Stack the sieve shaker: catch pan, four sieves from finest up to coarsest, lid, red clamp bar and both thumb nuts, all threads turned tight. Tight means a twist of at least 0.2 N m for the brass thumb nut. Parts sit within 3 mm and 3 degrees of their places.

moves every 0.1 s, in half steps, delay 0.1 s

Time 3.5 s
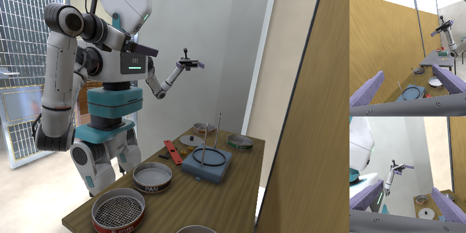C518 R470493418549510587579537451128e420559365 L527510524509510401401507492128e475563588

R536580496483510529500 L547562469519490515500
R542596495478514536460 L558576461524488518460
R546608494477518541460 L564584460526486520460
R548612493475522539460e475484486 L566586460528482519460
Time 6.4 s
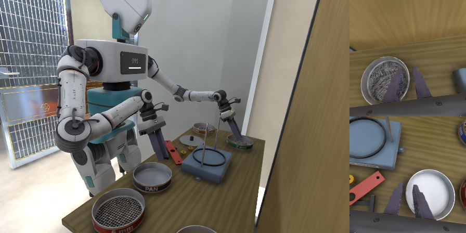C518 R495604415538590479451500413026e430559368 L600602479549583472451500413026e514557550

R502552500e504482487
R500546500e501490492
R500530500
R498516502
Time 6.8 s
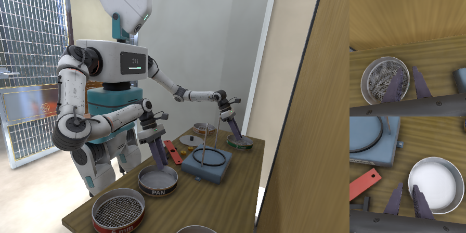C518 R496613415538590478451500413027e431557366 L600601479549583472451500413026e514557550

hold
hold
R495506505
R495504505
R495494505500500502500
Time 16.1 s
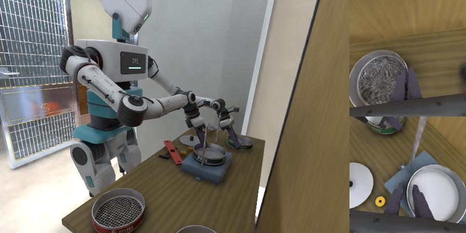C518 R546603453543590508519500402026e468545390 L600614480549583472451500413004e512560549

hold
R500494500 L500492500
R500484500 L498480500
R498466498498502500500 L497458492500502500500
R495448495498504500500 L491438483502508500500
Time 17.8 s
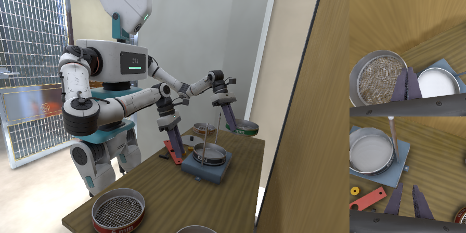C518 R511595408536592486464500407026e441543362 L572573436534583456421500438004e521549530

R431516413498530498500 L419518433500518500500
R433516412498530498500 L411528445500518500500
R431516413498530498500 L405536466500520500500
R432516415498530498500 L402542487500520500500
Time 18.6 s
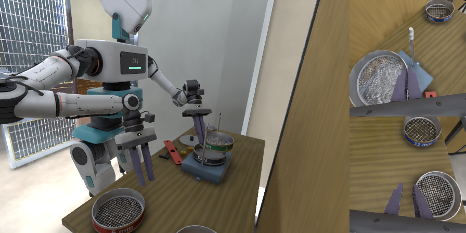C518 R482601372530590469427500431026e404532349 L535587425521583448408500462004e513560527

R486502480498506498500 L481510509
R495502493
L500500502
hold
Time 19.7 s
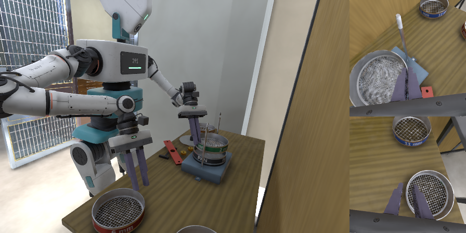C518 R480602368529590467425500434026e399530349 L532589426520583448407500464004e511562531

hold
R500512500 L500506498
R500524500 L500514498
R500542500 L500520498
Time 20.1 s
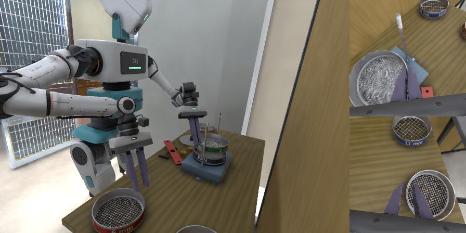C518 R480604368529590467425500434026e399530349 L532590426520583448407500464004e511563531

R500552500500502500500 L500522498
R498546500 L500520500
R498530500 L500514502
R500514500 L500506500
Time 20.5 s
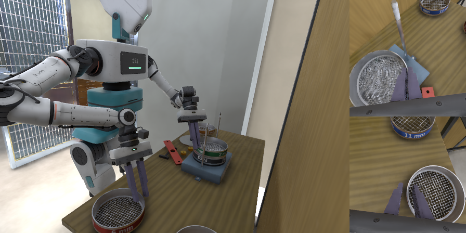C518 R480613368529590467424500435026e400534350 L532595426520583448407500464004e510564531

hold
hold
L500500500
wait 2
R500500500
R500500500500500502474 L500500500500500500522
hold
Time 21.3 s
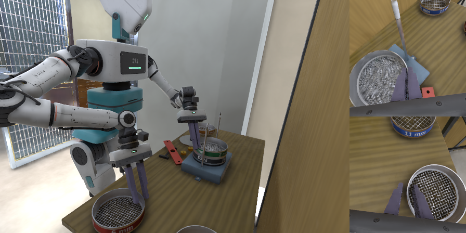C518 R480614368529590467424500435026e400535350 L532595426520583448407500464004e510564531

hold
hold
hold
hold
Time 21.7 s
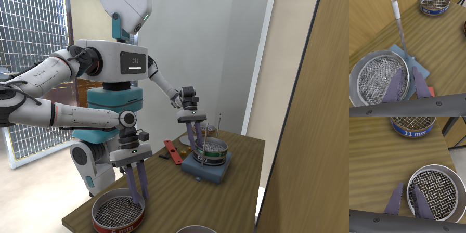C518 R480614368528590467424500435026e401535350 L532595426520583448407500464026e510564532

hold
hold
hold
hold
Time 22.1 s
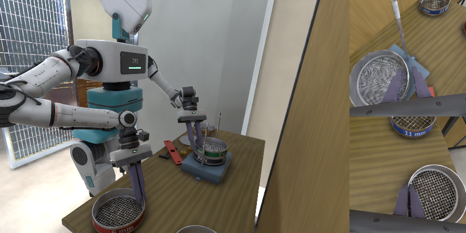C518 R480614368528590467424500435004e401535350 L532595426520583448407500464026e510564532

hold
R500492500 L500492500
R500480500 L500482500
R506460511500494500500 L500462502500498500500
R513446528500486500500 L501446506502496500500
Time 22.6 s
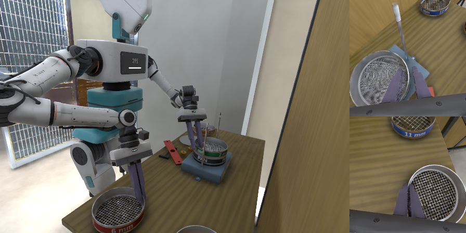C518 R480613368528590467424500435004e400534350 L532593426520583448407500464026e510564531

R523442551498482500500 L507450525502492502500
R532448574498478500500 L513468550503486504500
R538454589500474500500 L520490578505482505500
R541458592500474500500 L523504595505478505500
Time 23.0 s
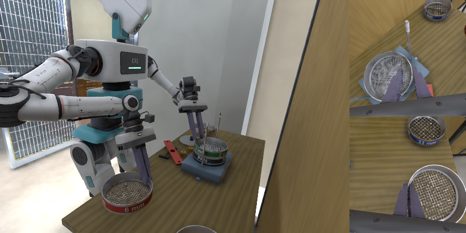C518 R485601379532590471433500426004e406535350 L533583432523584450409499458026e513560532

R539462593500474500500e585524519 L525514605505476503500
R541464592500474500500 L525518607505474503500
R541466594500474500500 L527520605505474503500
R542468596500474500500 L527522605505474503500e471500578
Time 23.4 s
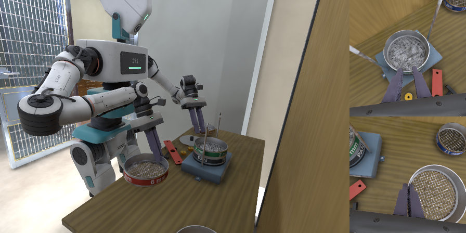C518 R494592399538590478449500414004e424541354 L538585454528586457418498442026e511561549

R544470596500474500500e593502540 L525524605505474503500e467498579
R544472596500474500500e595482540 L525524605504474501500
R547474593500474500500e589480545 L527524605502474500500
R549474593500474500500e581488553 L527524605502474500500
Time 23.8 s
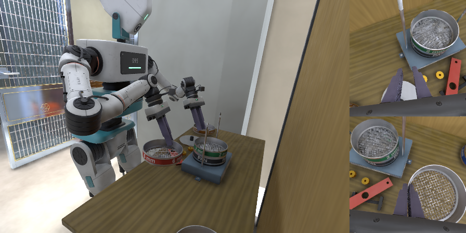C518 R503586420541590486467500405004e445542364 L544590477534587466431499427026e504560567

R551478592500474500500e571492556 L525524605502474500500
R555480590502474498500 L525524605502474500500
R562486586502474498500 L525524603502474500500
R571490579500474498500 L527524603502474498500
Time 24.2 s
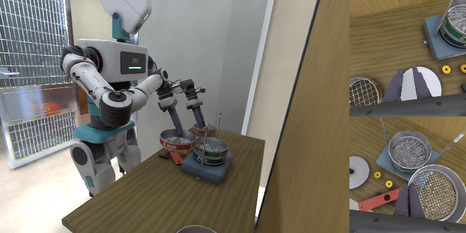C518 R515581441543590494487500401004e461539376 L550595500540588474447499415026e495553586

R582494562500474500500 L526522597500476498500
R591498545500474498500 L521518586500480498500
R590502516502476498500 L515514562500484498500
R582506491502480498500 L509508539500490498500
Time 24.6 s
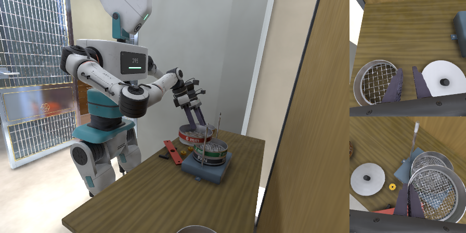C518 R532580455543590503506500400004e471536387 L555600521545587481463500407026e487540599

R559504479500486498500 L504504520
R535502481500492498500 L501502506502498500500
R518500489500496498500
hold
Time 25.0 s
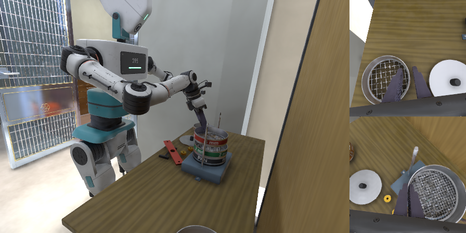C518 R545581453543590508518501402004e472534388 L556601526547587484467500406026e485536601

hold
hold
hold
R500508498498500500500
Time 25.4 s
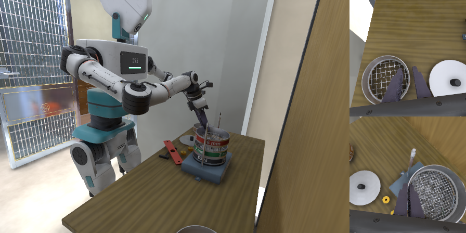C518 R546581452543590509519501402004e472534388 L556601526547587484467500405026e485537601

R498514500
R498520500498500500500
R498522500
R500518500
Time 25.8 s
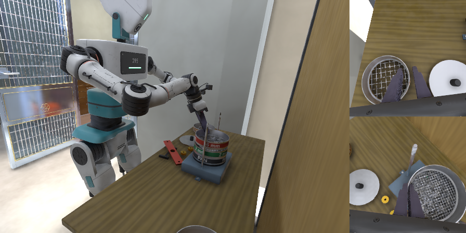C518 R546585452543590508519500402004e471535388 L556601526547587484467500406026e485537601

R500512500
R500506500
hold
hold
R500504498500500500522
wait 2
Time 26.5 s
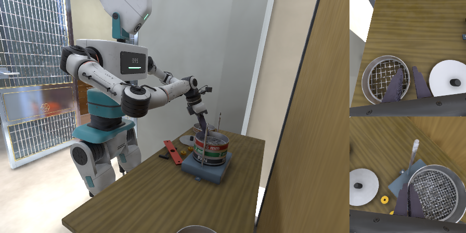C518 R546587452543590508519500402004e471536388 L556601526547587484467500406026e485537601

hold
hold
R500502500
hold
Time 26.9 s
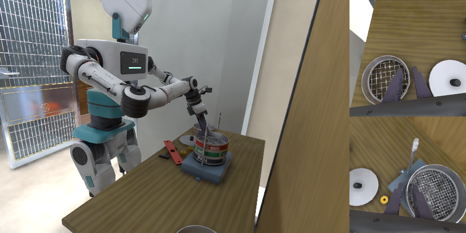C518 R546587452543590508519500402026e471537388 L556601526547587484467500406026e485537601

hold
R500492500
R500482500
R500464500
R497448496500502500500
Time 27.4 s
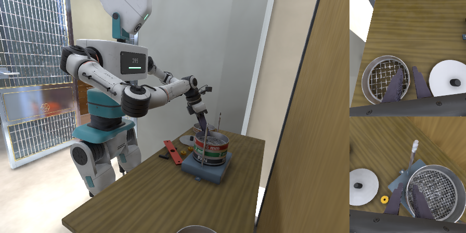C518 R546586452543590508519500402026e471536388 L556601526547587484467500406026e485537601

R487448482500506500500
R472462458500508500500
R460480436500510498500
R451496417498512498500
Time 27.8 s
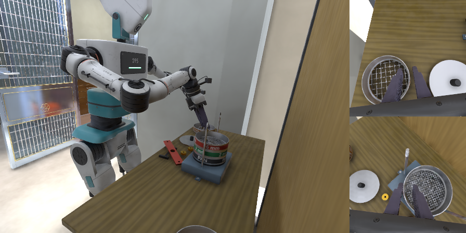C518 R543576448543590507515500401026e470532384 L556601526547587484467500406026e485537601

R447506406498514498500
R452514401500514498500
R460518400500514498500
R467522396498514498500
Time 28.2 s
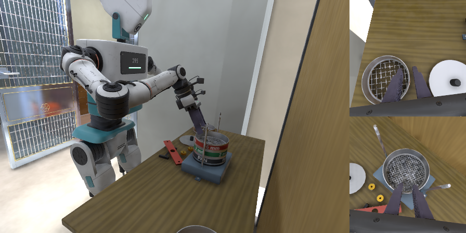C518 R532576428546589501505499400026e457533369 L556601526547587484467500406026e485537601

R477524394498514498500
R485528393500514498500
R491530394499514496500
R497530393499514496500
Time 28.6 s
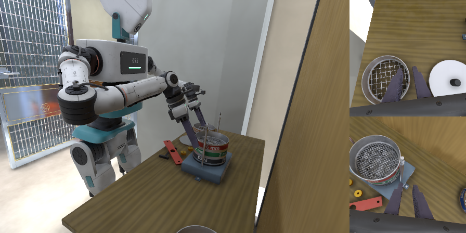C518 R526581405548588496495498400026e440534357 L556601526547587484467500406026e485537601

R501530394499514496500
R505532393499514496500
R507534393499514496500
R508534395499514496500
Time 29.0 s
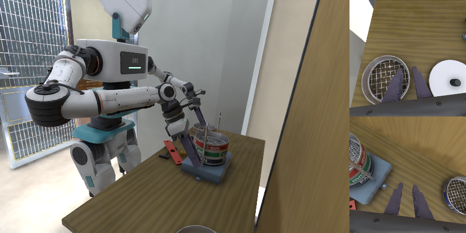C518 R526588382549586491484498401026e427534353 L556601526547587484467500406026e485537601

R508534395499514494500e470494491
R509534395499514494500
R510530399499512494500
R508528409499512494500
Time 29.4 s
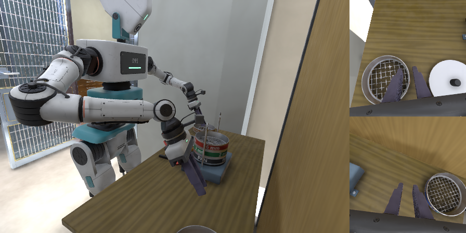C518 R528596358551585485474499403026e421533351 L556601526547587484467500406026e485537601

R506524430499510496500
R504516455500506498500
R504506475
R500502490500502498500
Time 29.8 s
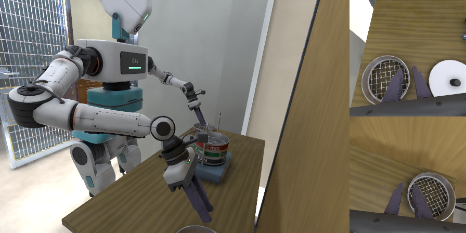C518 R530601343552583482468500405026e420534351 L556601526547587484467500406026e485537601

hold
hold
hold
R500512500
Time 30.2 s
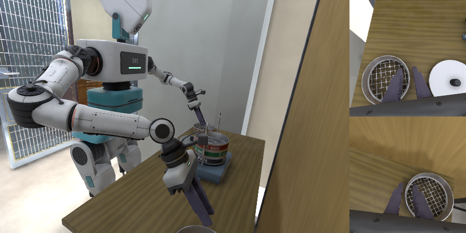C518 R530601341553583482467500406026e420535351 L556601526547587484467500406026e485537601

R500526502
R500542502
R502552502
R502546500
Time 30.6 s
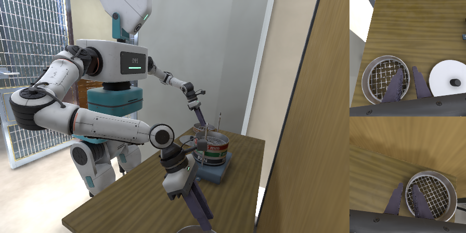C518 R530606342553583481467500406026e420537352 L556601526547587484467500406026e485537601

R500532500
hold
R500504502
R500500500
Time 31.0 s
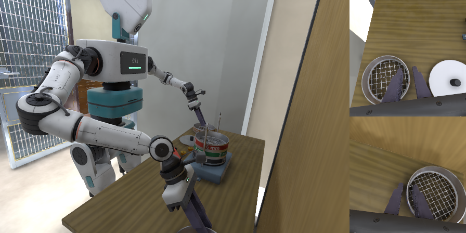C518 R530614342553583482467500406026e421540353 L556601526547587484467500406026e485537601

hold
R500500500500500500474
hold
hold
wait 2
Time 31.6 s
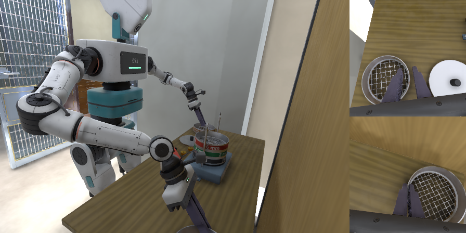C518 R530614342553583482467500406004e421540353 L556601526547587484467500406026e485537601

hold
R500498498
R500488498
R500472502498498500500
R509452519498496500500
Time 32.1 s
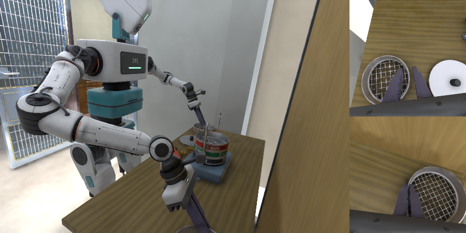C518 R530613341553583482467500406004e421539353 L556601526547587484467500406026e485537601

R517438538500492500500
R529434560500488500500
R536438577500488502500e535484502
R541442590500488502500e548486508
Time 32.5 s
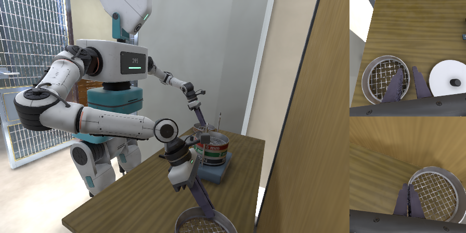C518 R533601349554583484472500404004e423536352 L556601526547587484467500406026e485537601

R541446592498486500500
R541450592500486498500
R541454592500488500500
R541456594500488500500
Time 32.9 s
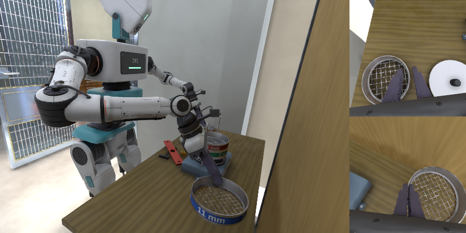C518 R542589369555583490482500402004e433534355 L556601526547587484467500405026e485537601

R542458596500486500500
R540462598500486498500
R540464598500486498500
R538468601500486500500
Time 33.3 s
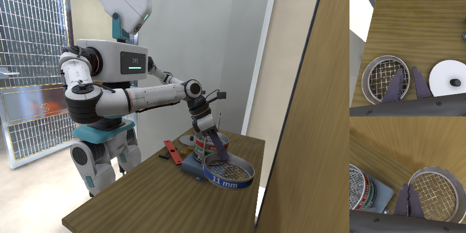C518 R551580390555583495491500400004e447533361 L556601526547587484467500405026e485537601

R535470601500488500500
R529474605500488498500
R521480608500488500500
R514486609500486500500e547488548
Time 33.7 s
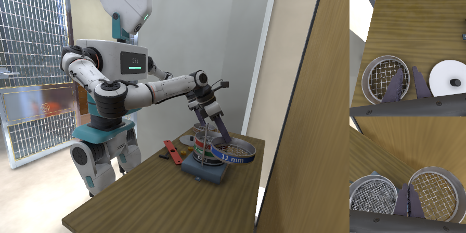C518 R559574413556583500501500400004e460532371 L556601526547587484467500405026e485537601

R501492609500486500500
R481498609500486498500
R462502602500488498500
R448506583500488500500
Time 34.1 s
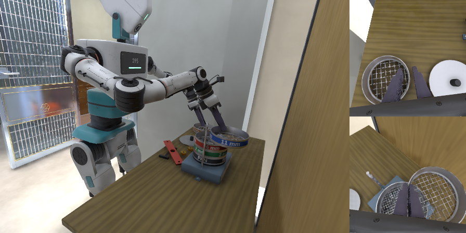C518 R559572437555583506511500401004e469530381 L556601526547587484467500405026e485537601

R442506563500490502500
R452506539500492500500
R469504522500494500500
R485504509
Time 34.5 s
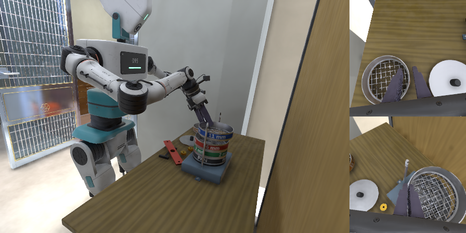C518 R548573451555583510518500402004e469533384 L556601526547587484467500406026e485537601

hold
hold
hold
R500504500 L498510500
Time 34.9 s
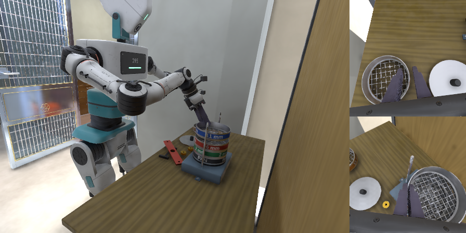C518 R546574453555583511519500402004e469533383 L556601526547587484467500406026e485537601

R502512500 L498526500
R502518500 L500544500
R500518500 L500554502
R500516500 L498546502
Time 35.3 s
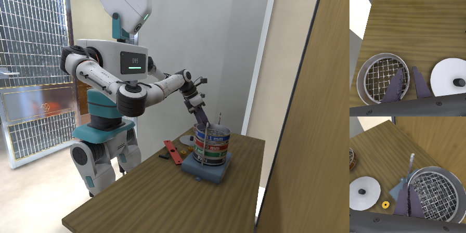C518 R546577453555583511519500402004e469534384 L556608526547587484467500405026e484540600

R500514500 L498532500
L500514500
L500504500
hold
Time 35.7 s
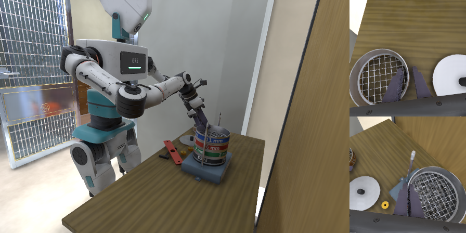C518 R546578453555583511519500402004e468536384 L556614527547587484467500406026e483544599

hold
R500500500
hold
hold
hold
R500500500500500500522 L500500500500500500474
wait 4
